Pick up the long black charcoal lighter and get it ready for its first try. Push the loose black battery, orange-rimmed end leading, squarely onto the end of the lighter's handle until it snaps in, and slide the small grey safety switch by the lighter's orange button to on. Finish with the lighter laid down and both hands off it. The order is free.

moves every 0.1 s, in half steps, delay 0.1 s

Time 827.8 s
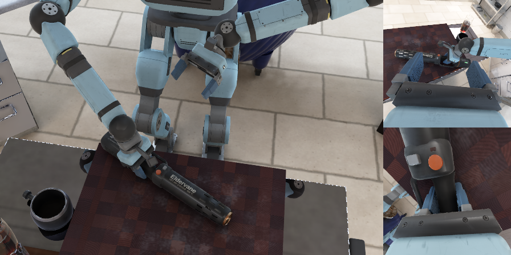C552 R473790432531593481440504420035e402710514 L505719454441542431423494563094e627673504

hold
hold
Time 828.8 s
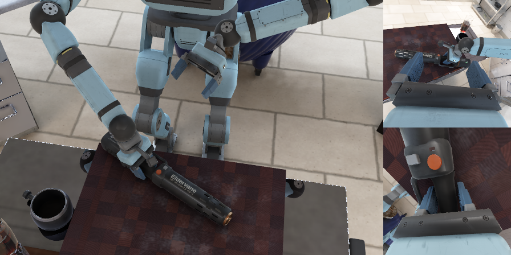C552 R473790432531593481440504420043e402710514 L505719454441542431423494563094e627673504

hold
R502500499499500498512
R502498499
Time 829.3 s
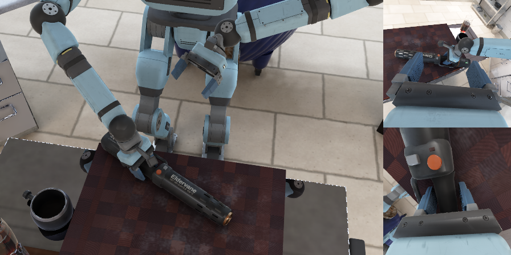C552 R473789432532593481440504420055e402710514 L505719454441542431423494563094e627673504

R501448504
R502434511500500500539
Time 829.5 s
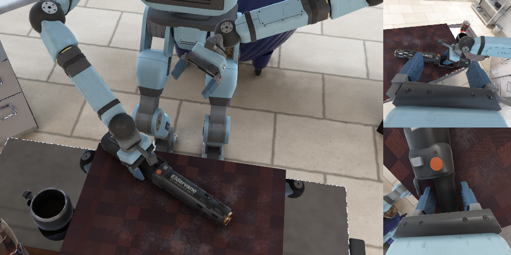C552 R473786431532593481440504420055e401708514 L505719454441542431423494563094e627673504

R503426521
R506426534
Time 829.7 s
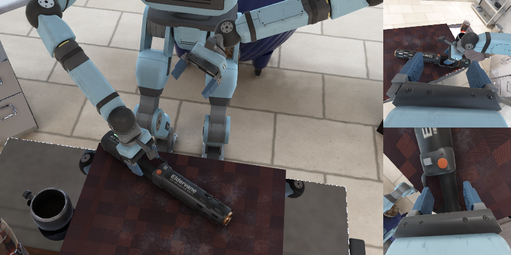C552 R474777433532593481439504421086e398701516 L505719454441542431423494563094e627673504

R507432542
R507444542
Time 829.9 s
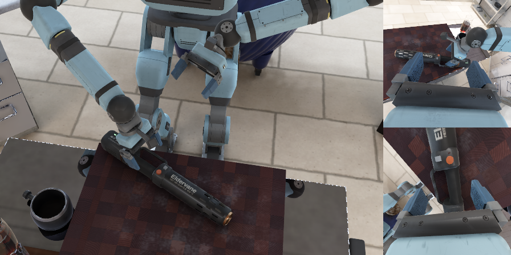C552 R474771436532593481440504420094e396698516 L505719454441542431423494563094e627673504

R508462533
R504476520
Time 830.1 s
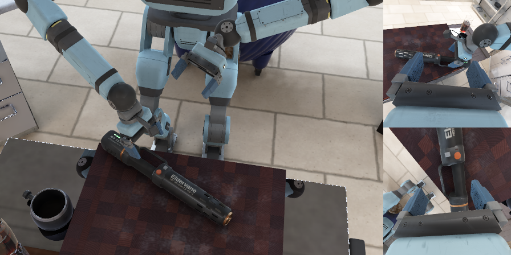C552 R475763442532593481439504421094e393691519 L505719454441542431423494563094e627673504

R502490509
hold
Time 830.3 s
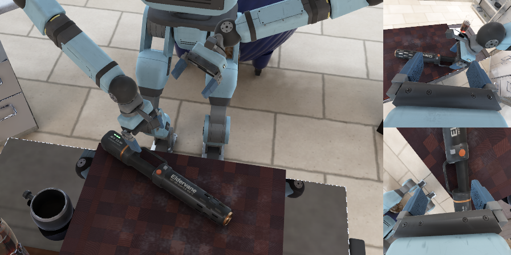C552 R476761444532593481439504420094e392690519 L505719454441542431423494563094e627673504

R500500500
hold
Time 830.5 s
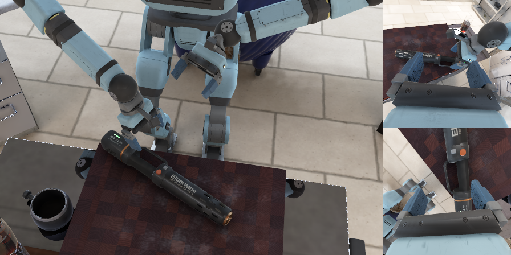C552 R476761444532593481440504420094e392690519 L505719454441542431423494563094e627673504

hold
hold
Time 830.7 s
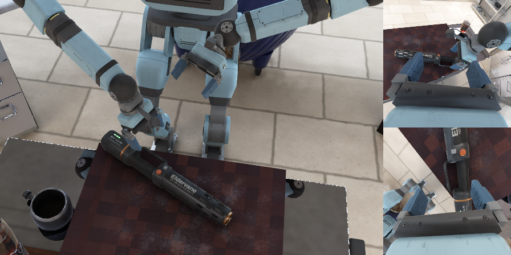C552 R476761444532593481440504420094e392690519 L505719454441542431423494563094e627673504

hold
hold
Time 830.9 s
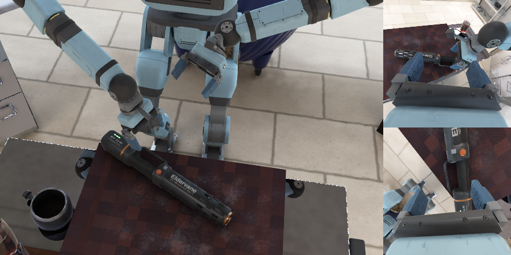C552 R476761444532593481440504420094e392690519 L505719454441542431423494563094e627673504

hold
hold
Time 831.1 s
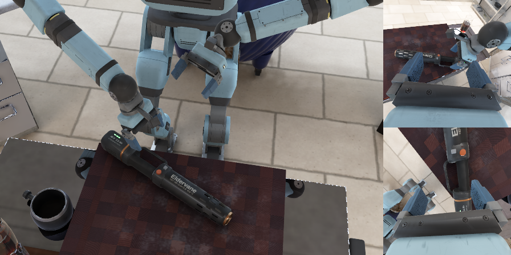C552 R476761444532593481440504420094e392690519 L505719454441542431423494563094e627673504

done
